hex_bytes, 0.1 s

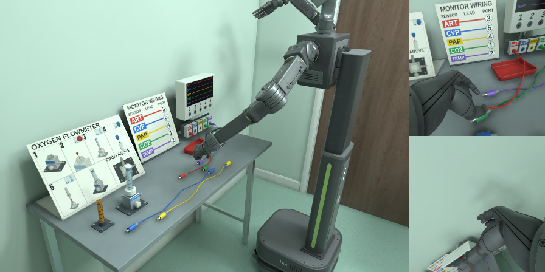R 326 25 1947, -78 34 -53, -40 40 83, 81, tips 13 -10 103, 18 89 104, 3 90 105, -11 90 102, -24 88 86. L 5 662 1277, 22 84 50, 92 -1 -39, 15, tips 13 -20 104, 13 -59 105, 5 -37 62, -8 -34 55, -18 -33 50. Base. Camera 736, 1 40 92, 100 -1 0

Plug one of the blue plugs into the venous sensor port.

8008008008008008000008008008008008008008008008008008008008008008007A08537CB7BC81185BD13800800800800800800800800800800800800800800800800800800
